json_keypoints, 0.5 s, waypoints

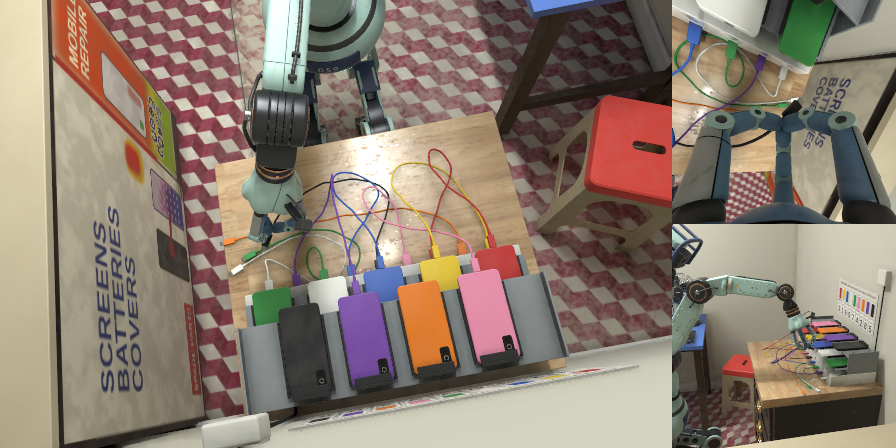R 589 -179 157, 34 -29 -90, -15 -96 25, 0, tips 0 -11 133, 7 3 132, -5 2 134. Base. Camera 867 -41 1054, -28 -2 -96, 17 98 -7
{"arm": {"points": [548.7, -144.7, 264.4, 591.0, -169.1, 154.3, 587.9, -188.7, 159.4], "thumb": [0.0, -11.5, 132.5], "index": [7.0, 2.5, 131.8], "middle": [-5.3, 2.3, 133.7]}, "base": [0.0, 0.0, 0.000]}

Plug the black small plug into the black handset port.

{"arm": {"points": [588.7, -133.3, 250.7, 645.3, -147.2, 145.4, 648.9, -165.8, 151.7], "thumb": [0.0, -6.7, 129.3], "index": [-0.5, 0.0, 127.3], "middle": [5.2, -2.7, 126.2]}, "base": [0.1, 0.0, 0.000]}
